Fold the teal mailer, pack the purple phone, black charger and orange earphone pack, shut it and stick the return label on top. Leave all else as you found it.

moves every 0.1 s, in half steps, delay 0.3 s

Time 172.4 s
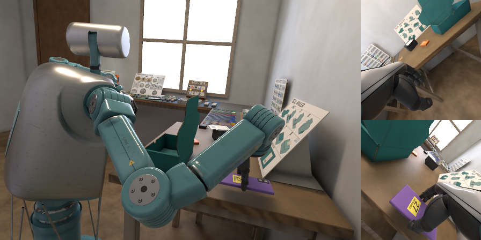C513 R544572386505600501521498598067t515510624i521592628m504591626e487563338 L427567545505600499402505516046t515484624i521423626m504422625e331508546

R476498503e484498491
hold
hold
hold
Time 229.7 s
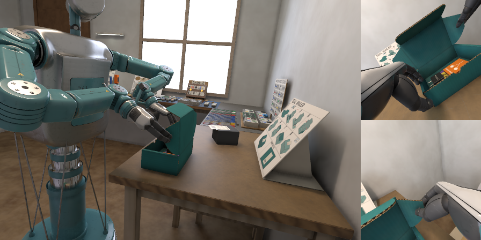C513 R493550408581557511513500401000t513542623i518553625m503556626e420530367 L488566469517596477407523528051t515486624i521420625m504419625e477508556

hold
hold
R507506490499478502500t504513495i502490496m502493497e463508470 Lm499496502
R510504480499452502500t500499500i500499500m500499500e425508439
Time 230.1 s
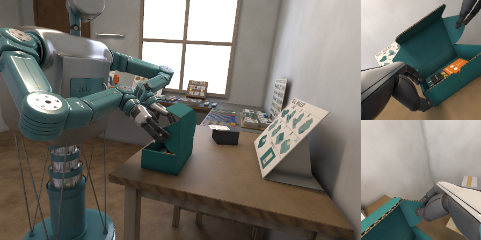C513 R492550409582557502503500400000t512542623i518553624m502556626e421532371 L488566469517596477407523528051t515486624i521420625m504419626e477508556

R511504476500440500500i499501500m500501500e413488423
R513504479500440500500t500499500i499502500m499502500e421462423
R512504483499440502500t500499500m499502500e427448430
R507502483498440499500t500498500i499502500m500503500e433444440
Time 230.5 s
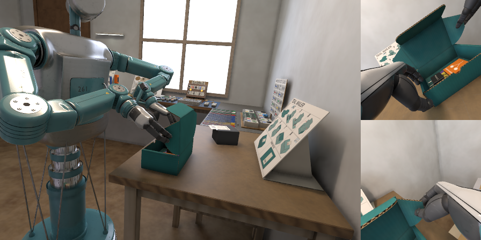C513 R493550407578557524529500404001t512540623i518554625m502557627e409532360 L488566469517596477407523528052t515486624i521420625m504419625e477508556

R500502485496440499500t501490500i500509500m501507499
R495502488492440500500t502485501i501515500m501511499
R490502491490440499500t502482501i503518500m501513499
R490502493490440499500t501483500i503517500m501515499
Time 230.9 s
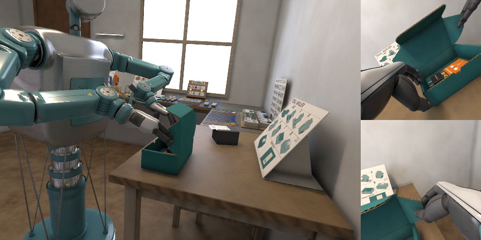C513 R494551405561559553566498425009t513536624i517558625m502562626e396521348 L488566469517596477407523528051t515486624i521420625m504419625e477508556

R487502496490444497500t501488500i502510500m501511500
R482500503492452493500
R474504517493472489500i501501500
R467508532495490488500
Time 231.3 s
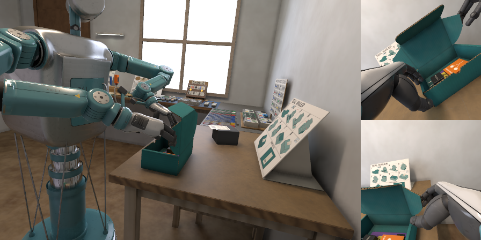C513 R490551404536563569591493459048t515516624i520579625m504579625e390510343 L488566469517596477407523528051t515486624i521420625m504419625e477508556

R471510548495498488500 Lm500496502
R484508558492500485500
R504508562482502478500e516560524
R519508560471504470500e530566532
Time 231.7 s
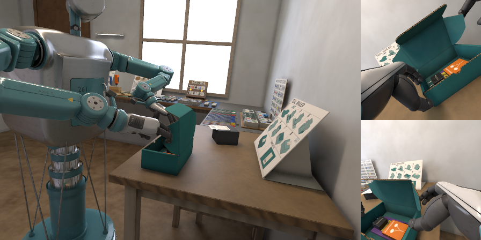C513 R483553411533564569594482471053t515513624i521582625m504581625e387513343 L488566469517596477407523527051t515486624i521420625m504419625e477508556

R534506552468508467500i501497501e538566539
R546508541470510470500
R554510527475510473500
R555512517477508478500 Lm499497502
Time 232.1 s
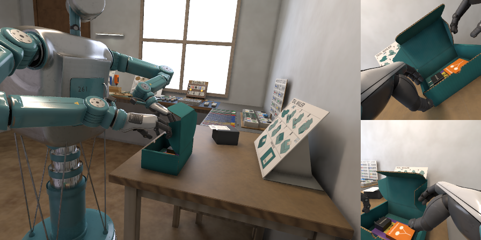C513 R488554422550568554587457474052t515513624i521579626m504581625e392526349 L488566469517596477407523527052t515486624i521420625m505419625e477508556

R550514509483506480500i500501500
R543514503489504482500i500502499
R539514497493502483500
R533514495496500484500
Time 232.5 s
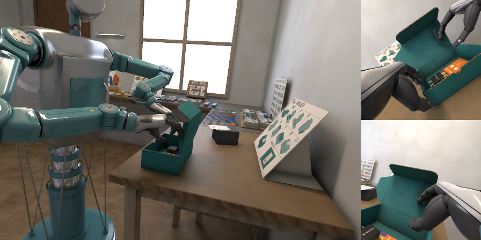C513 R498556425562566542578442477051t515513624i522579626m504580625e399535357 L488567469517596477407523527052t515486624i521420625m504418625e477508556

R521512498499500491500 Lm499500502
Lm499501502
R504502499
Lm499502501
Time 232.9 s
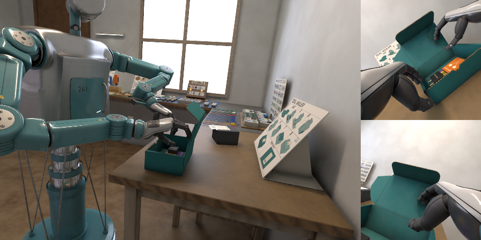C513 R504558424569561539571433479052t515513624i522580625m504579625e400541362 L488567469517596477407523527053t515486624i521420625m504417626e477508556

Lm500502501
Rm500502500
Lm500503500
R490498499504498507500m500503501
R465488500511496518500e492464466
R446482500517494526500e485448454 Lm500503501
R440480498518492529500
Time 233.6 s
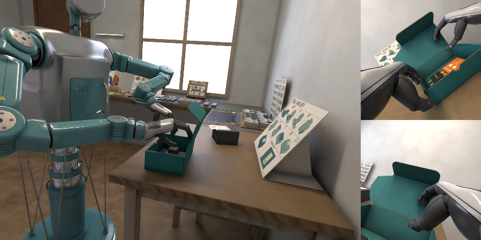C513 R504558424568562540572435478052t515513624i522580625m504580625e400540362 L488567469517596477407523527052t515486624i521420625m504418625e477508556

R439484494522492532500m500500499 Lm500504501
R439490488524492530500m500499499
R441494475520494531500
R446490465508498534500m500499500
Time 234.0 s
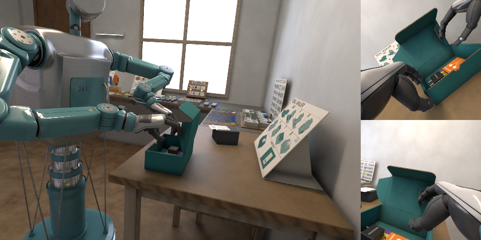C513 R489554424550568554586457473053t515513624i522580625m504582625e395530352 L488567469517596477407523527052t515486624i521420625m504418625e477508556

R450486458495502536500 Lm499505500
R452486452486504538500
R463498470476506530500
R480520502461508519500e548492508
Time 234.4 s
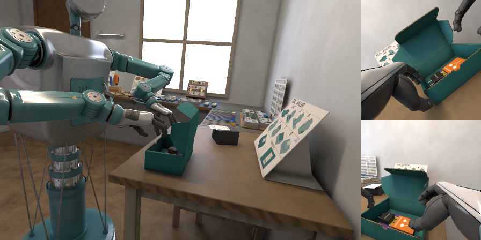C513 R478552418535574557593477472052t515513624i522580625m504581625e388516344 L488567469517596477407523527052t515486624i521420625m504418625e477508556

R497540530450508512500
R505546539446508506500 Lm500506500
R506544535455508503500
R503540524471506499500
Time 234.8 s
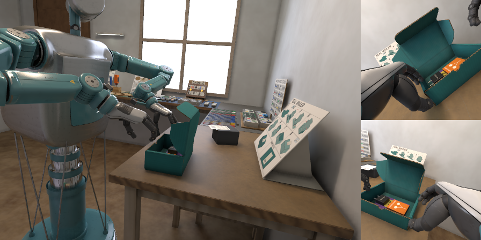C513 R473557416524592530594484471052t515513624i522580625m504580625e396513345 L488567469517596477407523528052t515486624i521420625m504419625e477508556

R502540513485502500500
R501538504494500500500 Lm500506501
R500528500
hold
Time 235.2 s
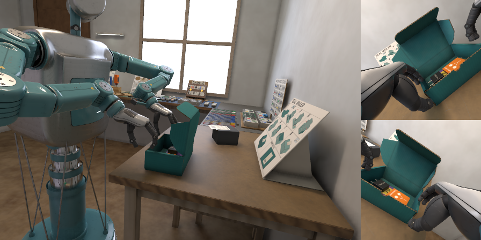C513 R473565420525596512594479472052t515513624i522580625m504580625e408521354 L489567469517596477407523528052t515486624i521420625m504419625e477508556

R500516500 Lm500507500
Rm499500502
hold
Rm499500503 L498510501t500497500i500503500
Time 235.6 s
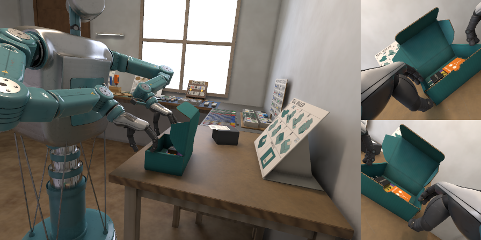C513 R473567420527596510593477472052t515513624i522580625m505580624e408522354 L488567469517596477407523527052t515486624i521420625m504418626e477508556

L499490504t500492500i500508500m500510499
Rm499501503 L504466507498500508500t500497500i500502500m500502499e498470520
L532454526481502513500t501487498i500508499m500504499e474460570
L556460549464502520500t502477495i500514497m500506498e444468615
L570468563455502524500t500501500i500501500m500502500e425478623
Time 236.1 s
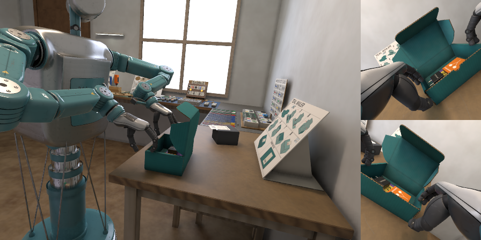C513 R474567420527596510593477472052t515513624i522580625m504579624e408522354 L488565470515596477406521528042t515482624i521425625m504425625e477505557

Rm499502503 L574472565453502525500t499505502i500499501m500503501e425480600
L579474556453502525500t500499500i500502500m500502500
L583476542454502526500t500502501i500500501m500501501
R500518500m499503502 L581480516462502522500m500501500
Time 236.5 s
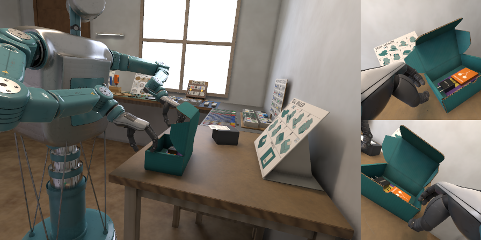C513 R473567420527596510593477472052t515513624i522580625m504579625e408522354 L499557479501589454404514525027t516472623i521431624m504428624e464500580

L573482493468500517500t499505501
L565486478473500515500i500499500m500501500
Rm500504502 L554490466479500513500
L537496453485500508500
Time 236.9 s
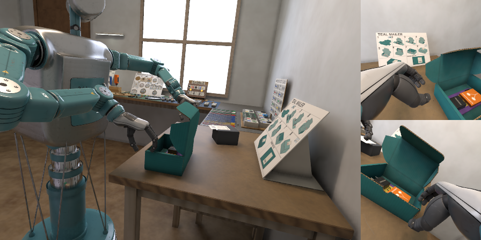C513 R473566420527596510593476472052t515513624i522580625m504579625e408522354 L516551484485568428403504523030t515476624i521430626m504430625e463494581

L512504441
Rm499504502 L496510446
L496506472
Rm499504502 L500502492
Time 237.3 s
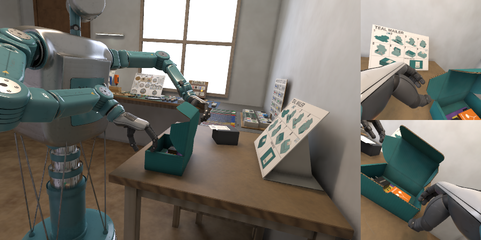C513 R473567420527596510593476472052t515513624i522580625m505579625e408522354 L524549476481558421403500524031t515476624i521430626m504430625e472491570

hold
Rm499505502
hold
hold
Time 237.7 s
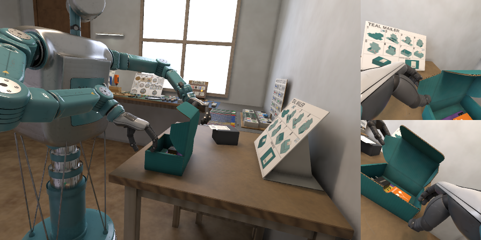C513 R473567420527596510593477472052t515513624i522580625m504580625e408522354 L523550470481558421403500523031t515476624i521430626m504430625e471498571

L502502499
L505504497
hold
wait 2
Lt500496500i500504500m500503500
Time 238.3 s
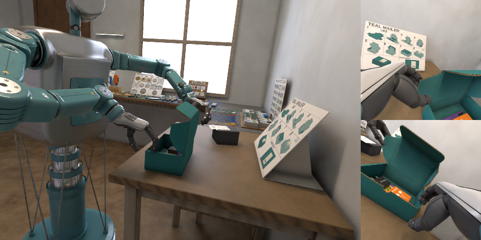C513 R473567420527596510593477472052t515513624i522580625m504580625e408522354 L523550470481558420403500523031t515476624i521430626m504430625e471498570

Lt500495500i500506500m500505500
Lt500495500i500506500m500505500
Rm499505502 Lt500495500i500506500m500505500
Lt500496500i500506500m500505500
Lt500496500i500506500m500505500
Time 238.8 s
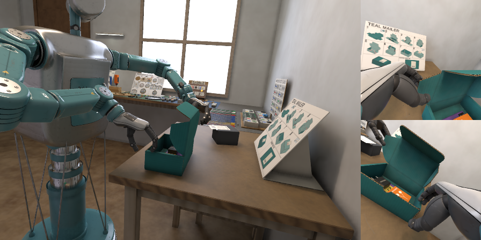C513 R473567420527596510593477472052t515513624i522580625m504580625e408522354 L523550470481558420403500523022t515472624i521435626m504434625e471498570

Rm499505503 Lt500496500i500507500m500505500
Lt500496500i500507500m500505500
Lt500495500i500507499m500505500
Lt500495500i500505499m500505500
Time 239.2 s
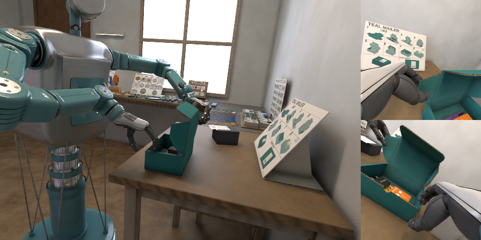C513 R473567420527596510593477472052t515513624i522580625m504580625e408522354 L523550470481558420403500523009t515467624i521444626m504441625e471498570

Lt500495500m500505500
Rm499506502 Lt500494498i499505498m500502499
Lt501484494i499512495m500504497
Lt503474488i498519491m500507495
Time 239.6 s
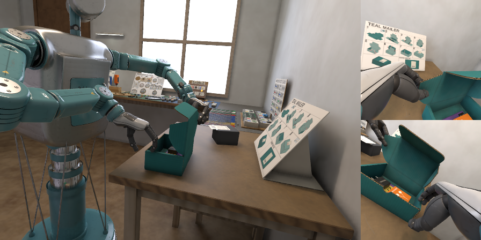C513 R473567420527596510593477472052t515513624i522580625m504580625e408522354 L523550470481558420403500523001t515463625i521448626m504447626e471498570

Lt503473487i498520490
Lt503473487i497521490m501508496
hold
hold
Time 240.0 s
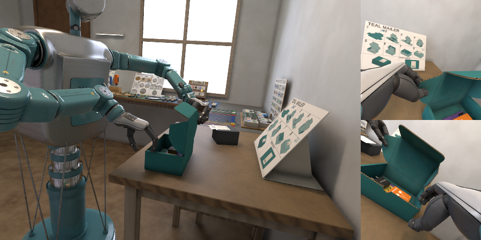C513 R473567420527596510593477472052t515513624i522580625m504580625e408522354 L523550470481558420403500523000t515460624i521449625m504448624e471498570

Rm499506503
hold
L496504493499498502500
L494502494499490502500
L496502499499482502500
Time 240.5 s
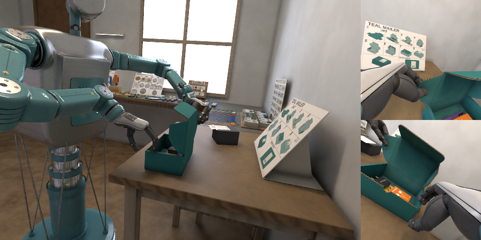C513 R473567420527596510593477472052t515513624i522580625m504580625e408522354 L523550470481558420403500523000t515461624i521449626m505448624e471498570

L499502502500478500500
L499502502500480500500
Rm499506502 L498502501500480500500
L494502500500470500500
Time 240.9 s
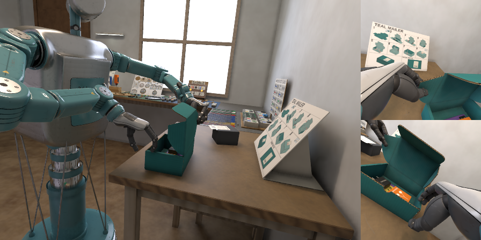C513 R473567420527596510593477472052t515513624i522580625m504581625e408522354 L522550470490558419401500512000t515461624i521450625m505448625e467510574

L488502498500454500500
L484502497500446500500
L480502496500442500500
L477500493500442500500
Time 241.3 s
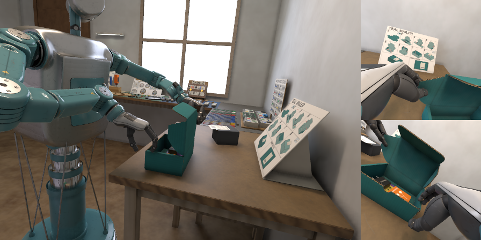C513 R473567420527596510593477472053t515513624i522580625m504581625e408522354 L521550470513558419401500484000t514460624i521450625m505446625e464520573

Rm499505502 L476500490500442500500t506474487m500511494
L477500487501444498500
L478500483501444498500e513546395
L479500479500442500500
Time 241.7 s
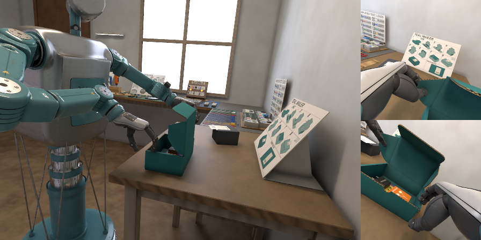C513 R473567420527596510593477472053t515513624i522580625m504581625e408522354 L517550470541558429414500449000t514460624i521450625m505445626e464533562

L480500477500442500500e496542377
L484502483502460501500e488534409
Rm500504502 L493502489502482501500
hold
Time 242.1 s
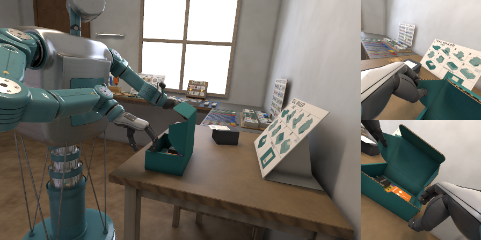C513 R473567420527596510593477472053t515513624i522580625m504581625e408522354 L514549468567557452442499419000t514460623i521450625m505446625e465542540

hold
Lt507474488
L504502499502508501500t505482493i498513494m500507496
L511502504502528501500t501496499i500503499m500502499e485508548
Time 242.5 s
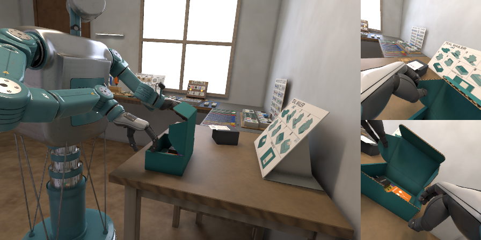C513 R473567420527596510593477472053t515513624i522580625m504581625e408523354 L513549468570557458449500414000t514460623i521450625m505446625e464544534

L518504510500548500500t500501500i501500500m500499500
L519502512500556500500t500501500i501499500m500498500
Rm499503502 L519502512500558500500t500502500i500499500m500498500
Rm499503503 L515502511500558500500t500502500i500498500m500498500
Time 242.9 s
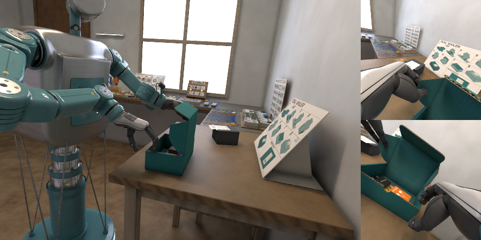C513 R473567420527596510593477472053t515513624i522580625m504581625e408522354 L515550469558558443430500429001t514462624i522447626m505444625e462544544

L513502512501558498500t500507500i500491499m500494500e492444596
L507502512503558497500t501512501i500484499m500489500e493438584
Rm499503502 L500504513507558496500t501517501i499480498m499487500e493438571
L496506511508556494500t501518501i499482500m499486500e495438557
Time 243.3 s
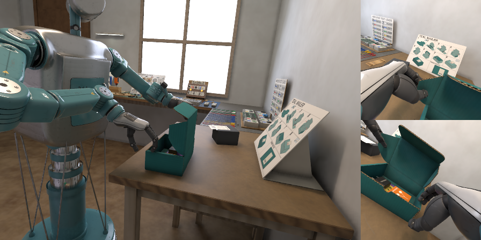C513 R473567420527596510593476472053t515513624i522580625m504581626e408522354 L516550470534558426409501459007t514464624i522444626m505441625e460536565

L496506511508556494500t500513500i500488500m499487500
L494506513508556494500
L487504509507548492500i500498500
L470504501504528489500
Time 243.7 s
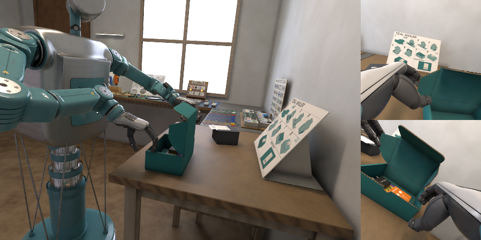C513 R473567420527596510593476472052t515513624i522580625m504581626e408522354 L514551472504561421400506500046t515484625i521422625m504424625e459523577

Rm499503502 L455504490500510487500
Rm499503502 L449504474498502487500
L458504460499500483500i500502500
L470506447504498474500
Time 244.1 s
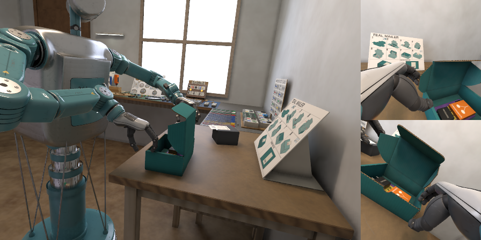C513 R473567420527596510593476472052t515513624i522580625m504581626e408522354 L507551473491564424404514523052t515487624i521418625m504420625e458518581

L485508441509496465500
L500510439510494459500i501503501e506564441
L514512441512492460500e507558435
Rm500502501 L527516446511490464500i501501500e505552435
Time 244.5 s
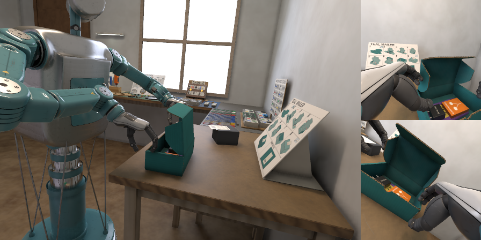C513 R473567420527596510593476472052t515513624i522580625m504581625e408522354 L501552462508567426409534521052t515487624i520420625m504420625e457530575

L535518454510490467500i501500500e500544439
L535518467504492472500i501499500e496536453
L532518476501494475500i500498500
Rm499500502 L531518482498498479500m500499500
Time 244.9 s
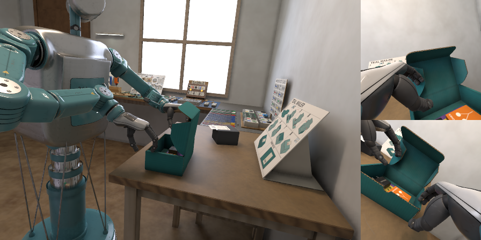C513 R473567420527596510593477472053t515513624i522580625m504582625e408522354 L507555452530567432419556519051t515487624i521422626m504420625e457540562

L527516485496500484500
L517512493
Rm500499501 L507506498501500498500m500498501
Rm500498501 Lm500498501
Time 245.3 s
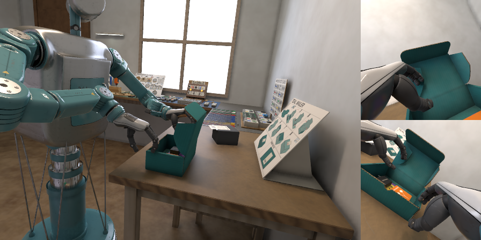C513 R473567420527596510593477472053t515513624i522580625m504583626e408523354 L513558449540561432427567517051t515487624i521420626m504421625e455547556

hold
Rm500497501 Lm500497501
hold
Lm500497500
hold
